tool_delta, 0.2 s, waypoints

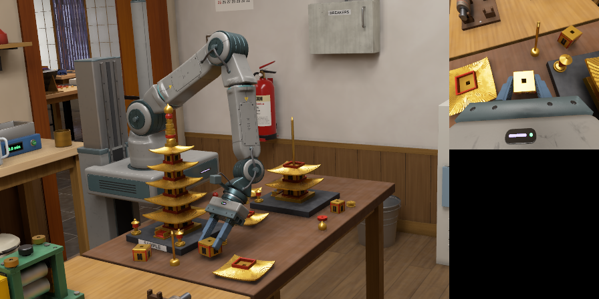R -76 592 1513, -51 71 -48, -69 0 72, 43. Base. Camera 631, -1 22 98, 100 6 0

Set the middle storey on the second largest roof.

R504503459500500500490 B500500500
